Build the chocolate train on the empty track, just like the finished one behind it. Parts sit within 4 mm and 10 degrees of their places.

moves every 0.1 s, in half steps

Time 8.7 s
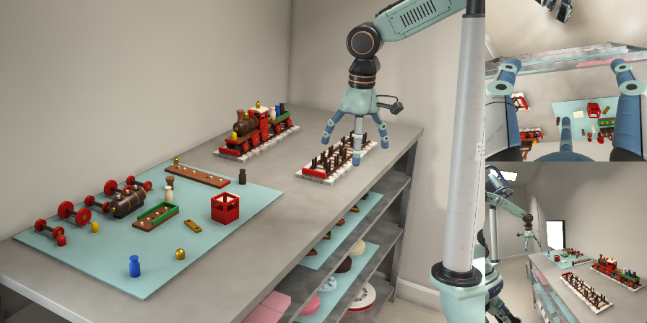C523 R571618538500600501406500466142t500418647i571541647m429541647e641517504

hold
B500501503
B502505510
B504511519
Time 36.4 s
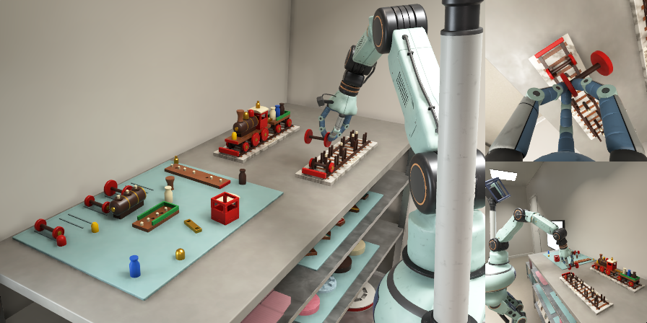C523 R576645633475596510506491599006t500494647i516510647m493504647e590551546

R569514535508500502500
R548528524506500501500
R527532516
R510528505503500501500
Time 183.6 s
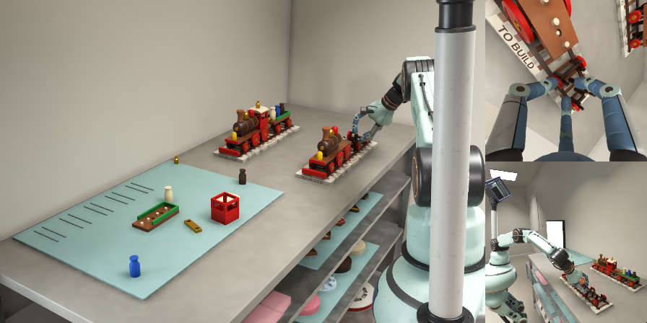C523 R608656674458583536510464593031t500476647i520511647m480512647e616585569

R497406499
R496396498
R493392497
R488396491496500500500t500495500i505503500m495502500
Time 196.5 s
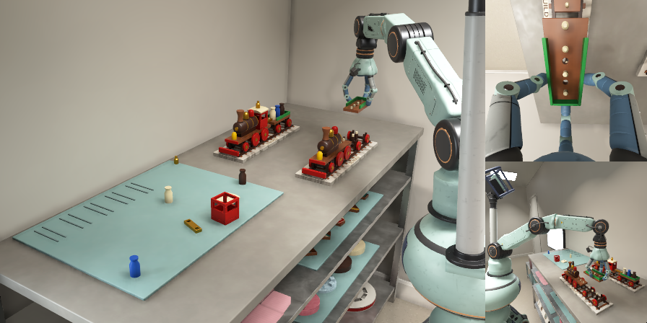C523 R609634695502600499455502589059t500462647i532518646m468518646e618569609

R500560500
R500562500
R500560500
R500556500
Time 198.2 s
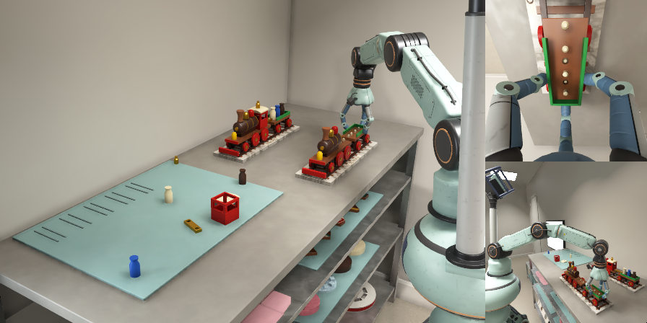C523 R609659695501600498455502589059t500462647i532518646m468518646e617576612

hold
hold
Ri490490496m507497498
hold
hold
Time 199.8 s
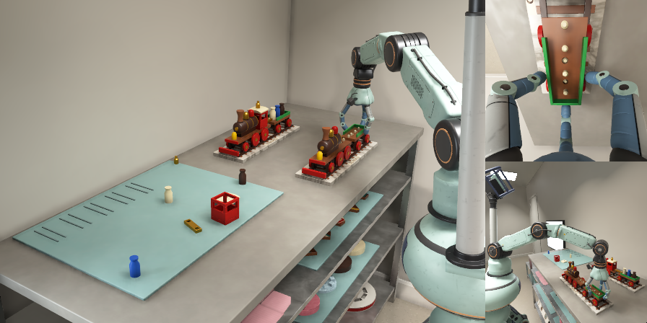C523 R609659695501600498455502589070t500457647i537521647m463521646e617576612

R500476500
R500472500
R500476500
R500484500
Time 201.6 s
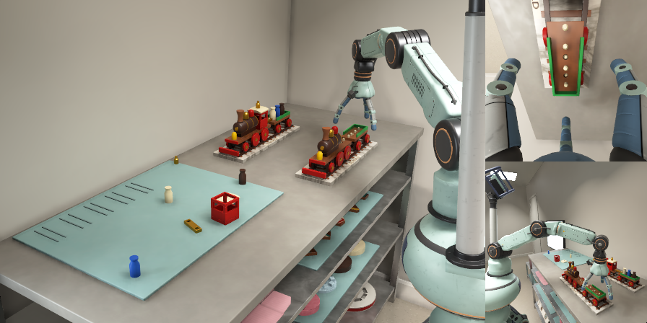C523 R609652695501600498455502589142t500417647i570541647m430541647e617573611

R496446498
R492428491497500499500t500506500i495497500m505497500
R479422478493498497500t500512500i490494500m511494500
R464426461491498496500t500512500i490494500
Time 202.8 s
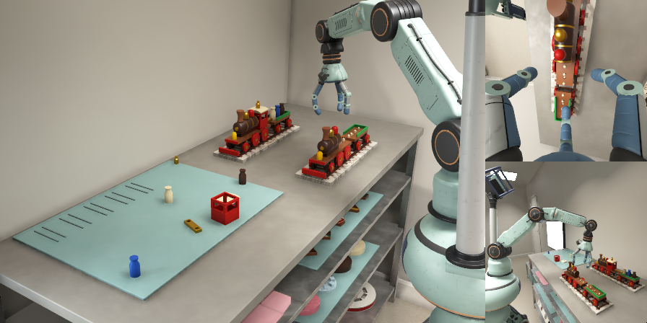C523 R578632660511598482450521584087t500444647i543525647m459524646e601551592

R433510422494490494500t500508500i490494493m510494490
R430510421495490496500t500509500i490494490m511494488
R430510421497490495500t500511496i489494488m510494491
R432510420500488496500t500512492i490495492m504498495
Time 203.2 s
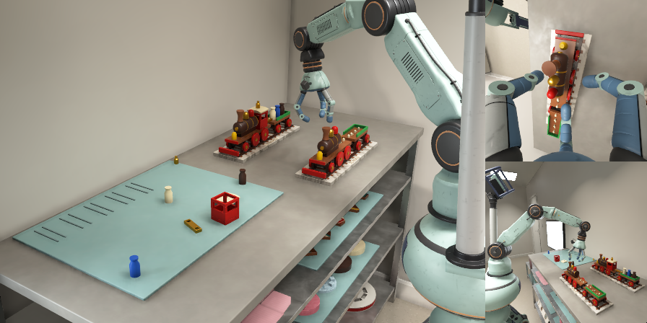C523 R563635642517597480445526579058t500455646i530517637m473516634e593546583

R430510418501486497500t500512489i497498496m503498499
R432508420501486497500t500512490i498499499m502499500
R430510421501486497500t500510494i499499499m501500500
R430510421502486499500t500502502i495497498m503498498
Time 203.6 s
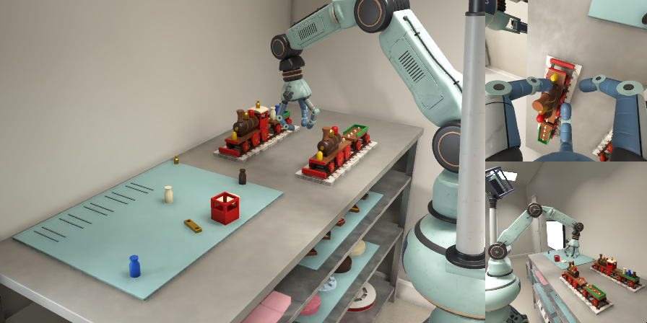C523 R548637625522596484437526573042t500470634i525515633m476514633e586543574

R430510421503486501500t500494504i498499500m501499500
R432510420503486501500t500498499
R430510418503484501500t500503496
R432510420504484502500t500505496
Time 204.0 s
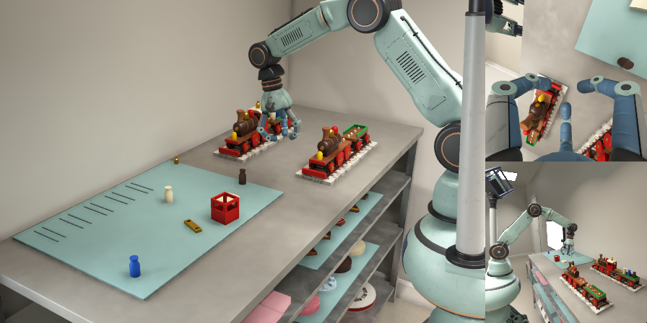C523 R533639607523597489429525566041t500469635i523513633m477513633e580542565

R430510418503486505500
R432508420503486505500t500502499
R433510422505486504500
R432510420506486506500
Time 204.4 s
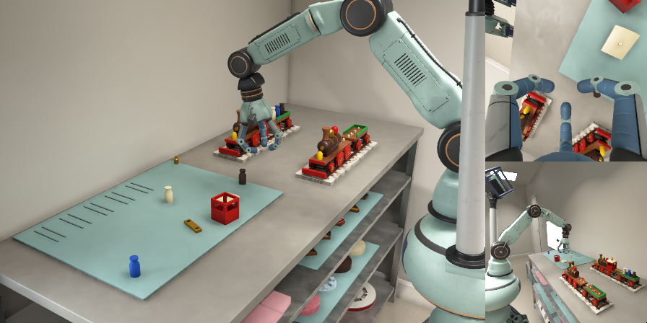C523 R517641590522597495422520559038t500472633i523513633m477513633e573543557

R430510418505488508500
R432510420504488510500
R432510420504488510500
R432510420505488511500
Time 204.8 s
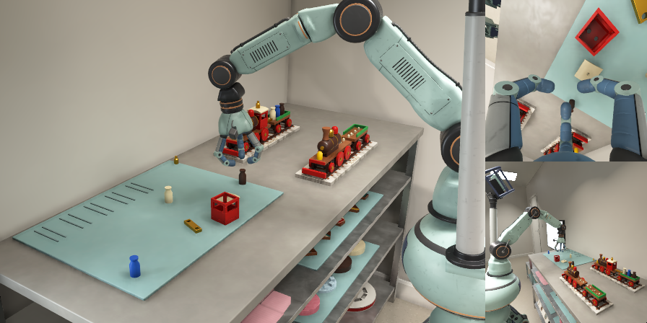C523 R502643572516599501415513551038t500472633i523513633m477513633e567546548

R433510422505490511500
R432510420503490512500
R432516420503492512500
R435524425503494512500
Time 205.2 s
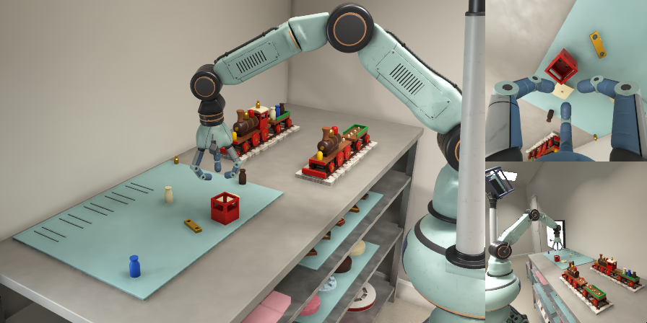C523 R486646554507600505411504545038t500472633i523513633m477513633e561550540

R442546433501494513500
R454566444500494512500
R471574464501496509500
R485574483
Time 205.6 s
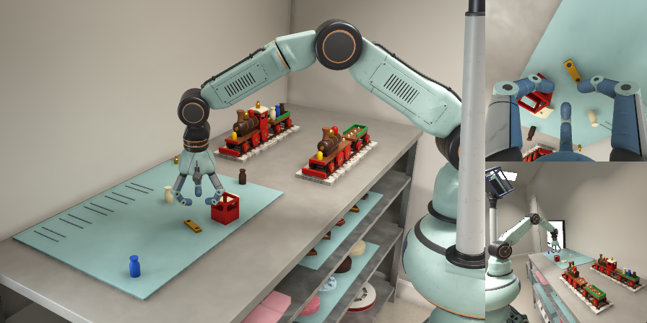C523 R476659542500600507409497542038t500472633i523513633m477513633e554558535

R494560494
R497538499
R501518502
R501506502
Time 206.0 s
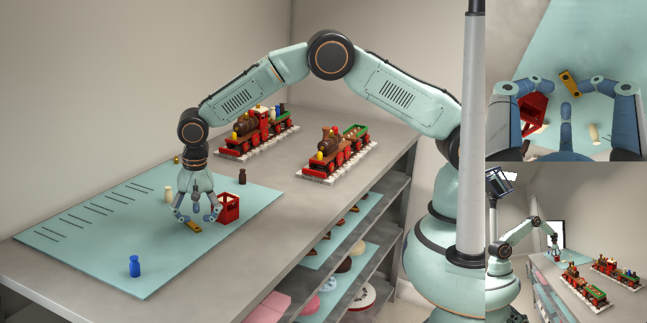C523 R475668541499600507409496542038t500472633i523513633m477513633e551563534

hold
hold
hold
R502508499
R502516499
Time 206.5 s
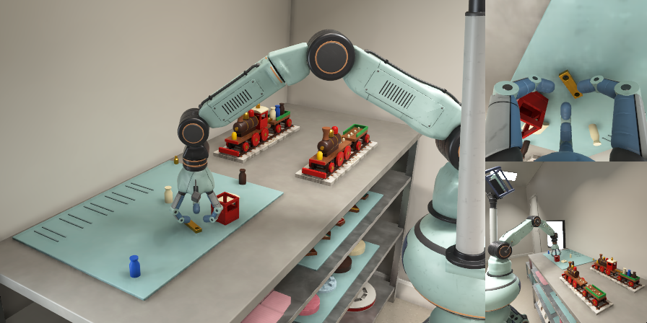C523 R475669541499600506409496542038t500472633i523513633m477513633e551563534

R501526497
R499530498501498502500t500505500i495497500m505498500
R500526500
R500520500m505497500
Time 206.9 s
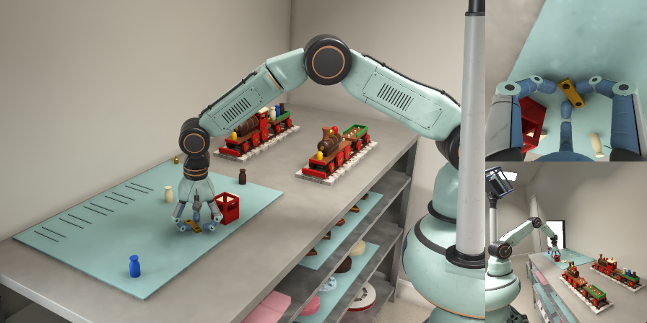C523 R475675541498600507409496541031t500476633i520512633m480512633e549566534

Rt500503500i495497500m504497500
Rt500503500i495497500m504497500
Rt500498500i500501500m502499500
Rt500499499i498499498m502500498
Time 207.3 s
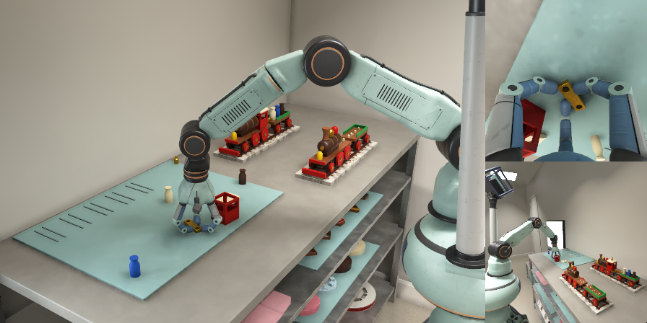C523 R475676541498600507409495541025t500478633i518510633m482509633e549566534

hold
Ri498499499
hold
Rm501500500
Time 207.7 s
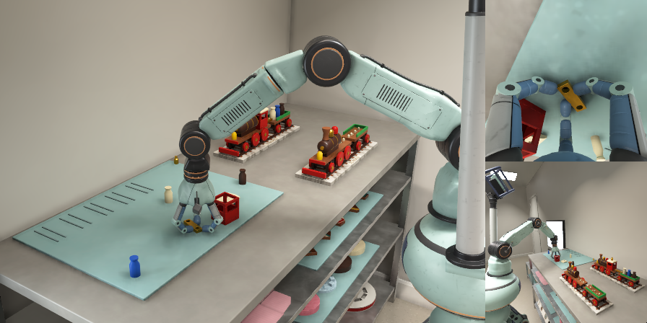C523 R475676541498600507409496541026t500477632i518510632m483509632e549566534

hold
hold
R500488500
R500470500
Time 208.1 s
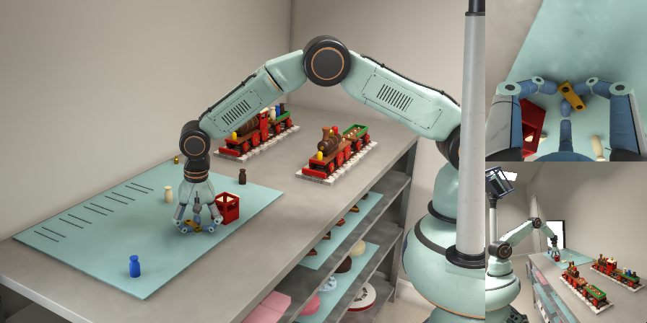C523 R475675541498600507409496541026t500477632i518510632m482509632e549566534

R503446501i499498499
R506430506499502498500
R521430522500506496500
R537440541499508494500i498499499
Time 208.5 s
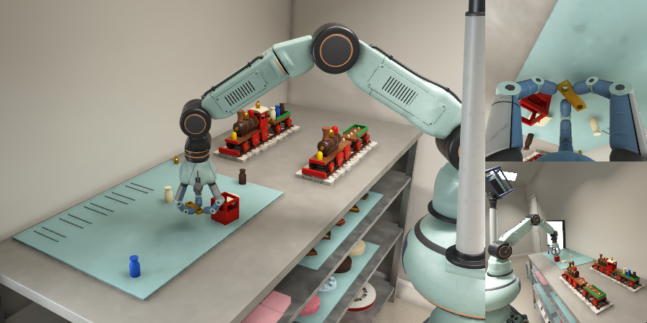C523 R477661543499600507410497543026t500477632i518509632m483509632e554558535

R555460558497510492500
R565474570498514489500
R568480575498518489500
R569482577499518491500
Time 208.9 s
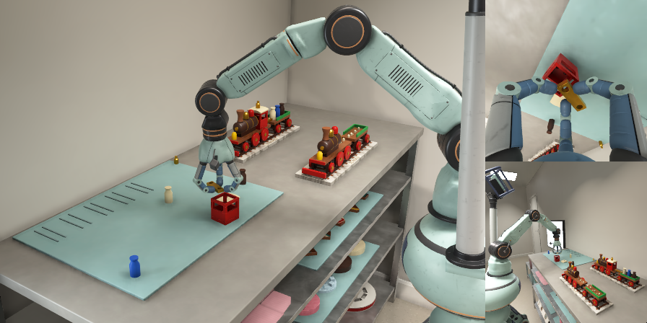C523 R491654558506600505414503552026t500477632i518509632m483509632e561550542

R572482578499518491500
R571482576497518492500
R570480579499520494500
R569480577499520494500
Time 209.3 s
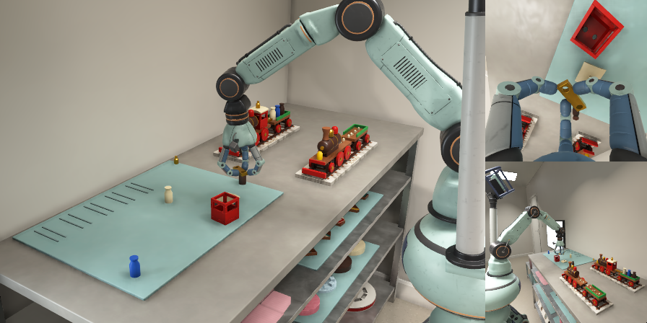C523 R507650575512599502423508563026t500477632i518509632m483509632e570543550

R570482574499522494500
R571482576500522496500
R569480577500522496500
R569480577500522496500
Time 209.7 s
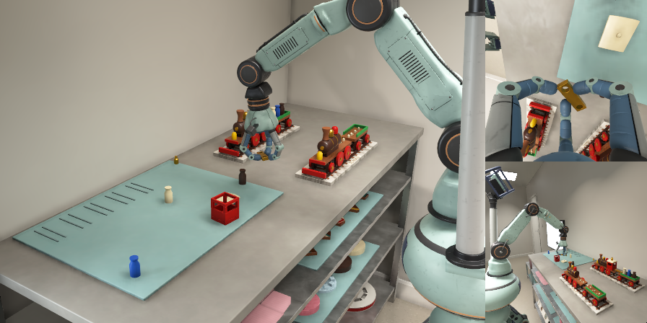C523 R522646592515599498435511575026t500477632i518509632m483509632e578539557

R571480576501524497500
R572480578502524499500
R571480576502524499500
R570482574502524499500
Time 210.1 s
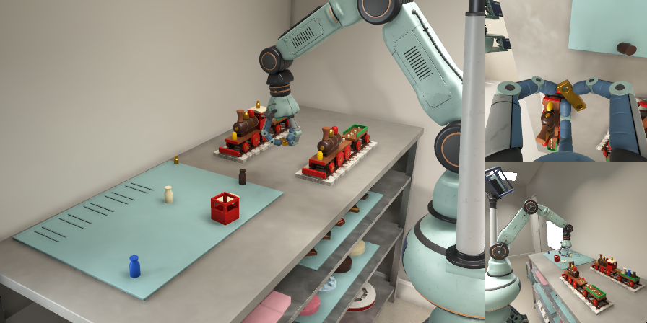C523 R538642609515599495450511586026t500477632i518509632m483509632e586537563

R569482577503524501500
R572480578503524501500
R572478578504524500500
R572480578506524501500
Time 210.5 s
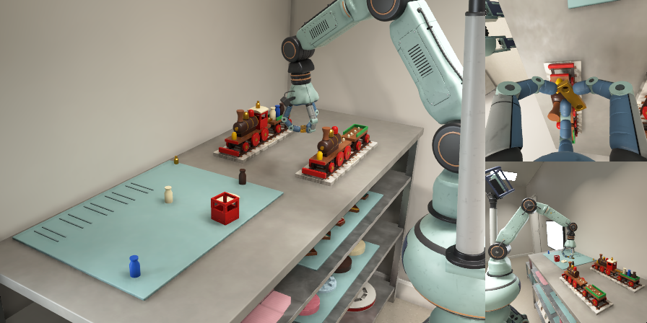C523 R554637626513599495467510594026t500477632i518509632m483509632e593536568

R572480578506522501500
R571480576506522501500
R570480574506522501500
R571480576507522503500
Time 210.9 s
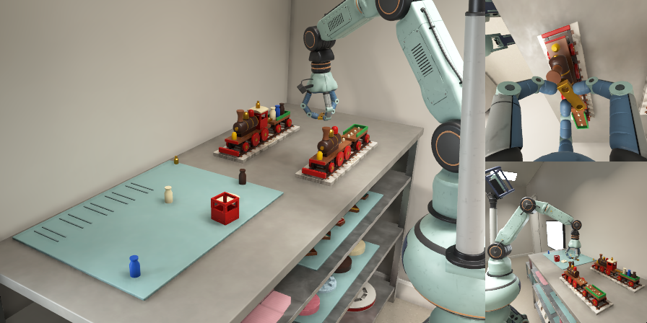C523 R570633643510599496483506598026t500477632i518509632m483509632e600536574

R571480576507520503500
R571482576508518502500
R567482574509518504500
R564488569509516504500
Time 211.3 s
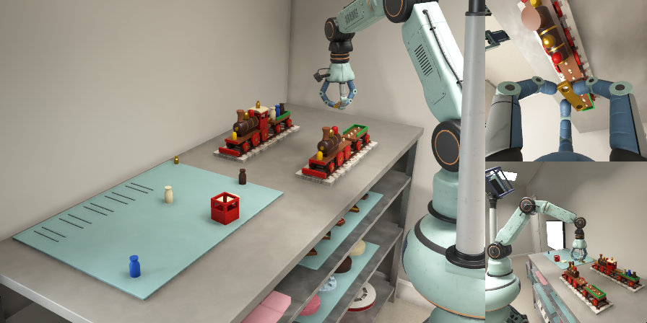C523 R585628659507600500498500600026t500477632i518509632m483509632e606539581

R554510556508512502500
R535536537506508501500
R517566520503506501500
R507590507
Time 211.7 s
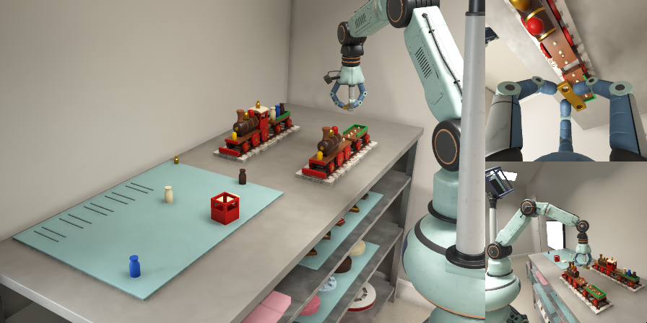C523 R594636669505600503505497600026t500477632i518510632m483509632e609543588

R501592502502500499500
R500582500
R500560500
R499540498
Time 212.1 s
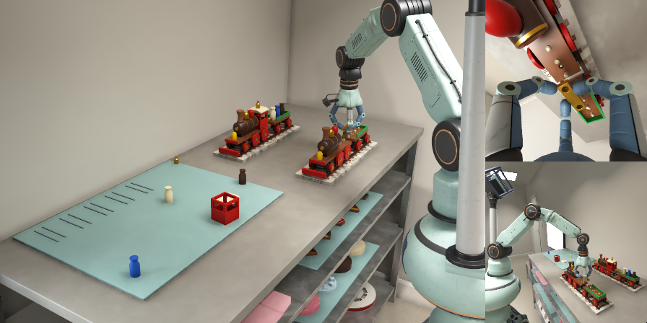C523 R594654669506600503505496600026t500477632i518510632m483509632e607549593

R499518498
hold
hold
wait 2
R500506500501504502500
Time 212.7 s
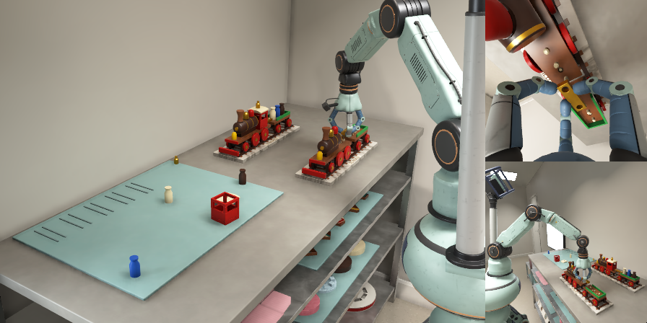C523 R594656669506600504505496600026t500477632i518510632m483509632e607550594

R498514501500508504500
R498518501500508504500
R501518502
R500516500500502500500
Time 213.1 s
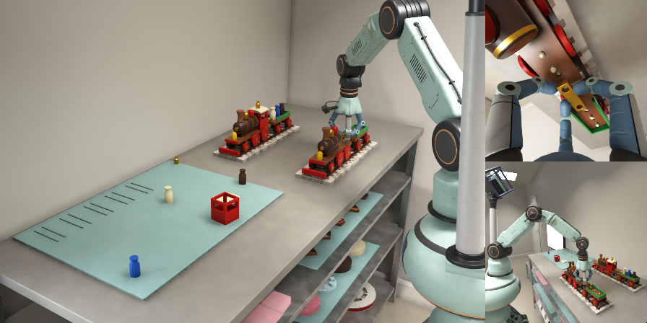C523 R594659669504600504510496599026t500477632i518510632m483509632e607551595

R500514500
R500510500
R500504500
hold
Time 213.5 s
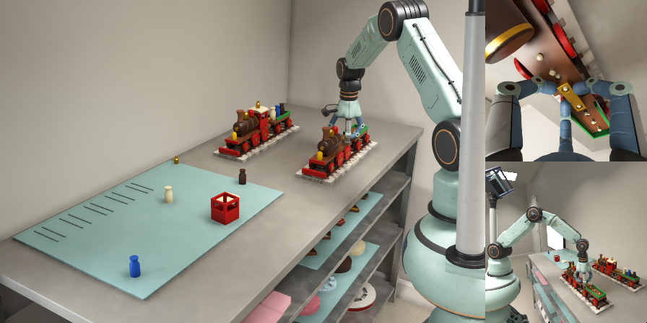C523 R594661669504600504511496599026t500477632i518510632m483509632e607552596

hold
hold
Ri499499499m500500501
Ri499500500m501500500
Rt500498500i502501500m498501500
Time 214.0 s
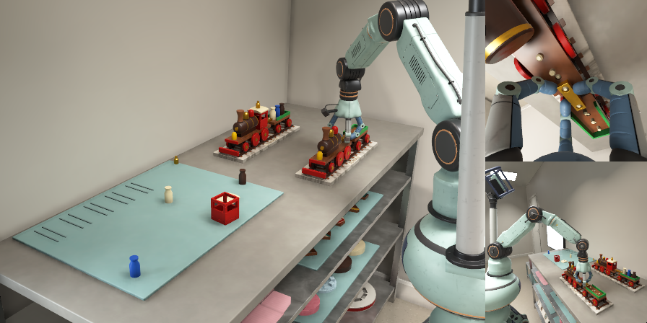C523 R594661669504600504510496599026t500477632i518510632m482509633e607552596

Rt500495500i504502500m496502499
Rt500493501i506504500m493505500
Rt500497500
Rt500499500
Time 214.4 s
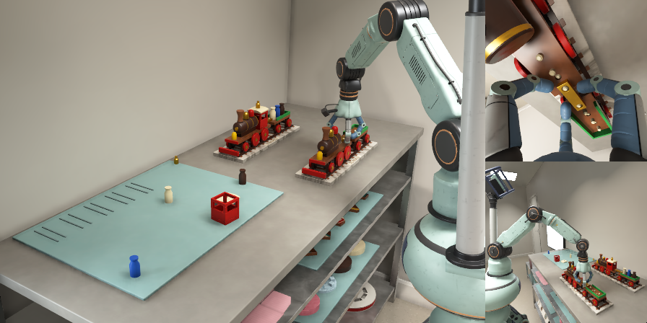C523 R594661669504600504510496599039t500471632i524513632m476513633e607552596

Rt500501500
hold
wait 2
R500484500
R500470500
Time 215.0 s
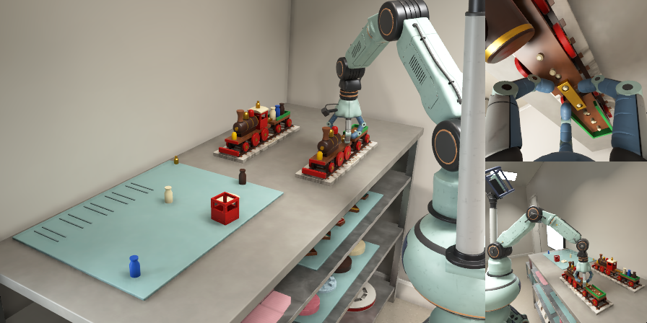C523 R593660669504600504510496599040t500472632i525514633m475514633e607551595

R500464500
R500468500
R500482500
R500494500
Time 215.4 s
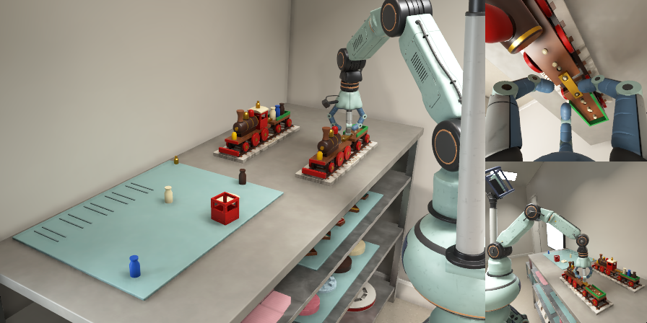C523 R594654669504600504511496599040t500472632i525514633m475514633e608549593

hold
R500500500
hold
Rt500494506i505504506m495503506
Rt500480513i520512514m480512514
Rt500460515i531518515m469518515
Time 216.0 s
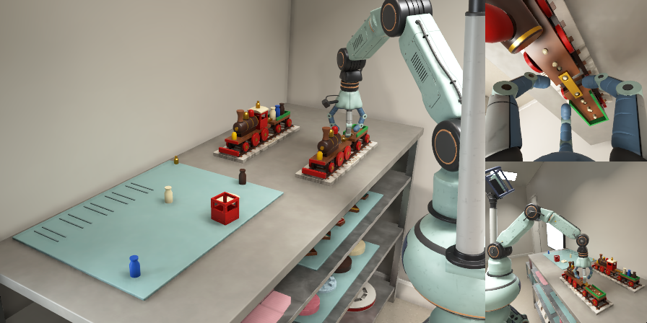C523 R594654669504600504511496599066t500459642i536521643m464521643e608549593

Rt500459509i536521508m464521508
Rt500467502
Rt500482498i517510498m483510498
hold
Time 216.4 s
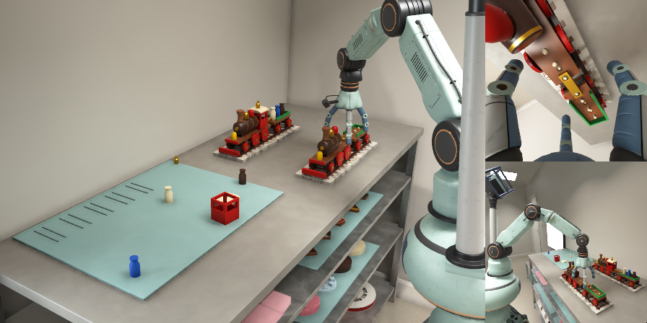C523 R594654669504600504511496599142t500419647i568539647m432539647e608549593

hold
R500486500
R500470500i501500500
R499448498
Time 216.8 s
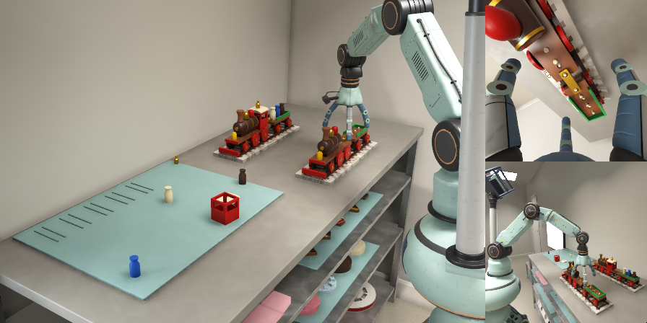C523 R594649669504600504511496599142t500418647i571541647m429541647e608547592

R499430498
R497414495
R493406488t500506500i495497500m505497500
R477412474497502499500t500512500i489494500m510494500
